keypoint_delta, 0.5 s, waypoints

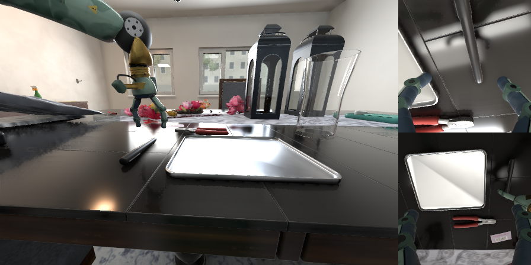R 19 -139 223, 0 100 0, -100 0 7, 83, tips 0 -49 96, 0 49 97. L -110 57 300, 8 100 6, -92 5 38, 61, tips 0 36 97, 0 -36 97. Camera 113, 0 25 97, 100 0 0

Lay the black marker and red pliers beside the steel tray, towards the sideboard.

R500500500500500500500500500 L537481570568494545511491464t500500500i500499500
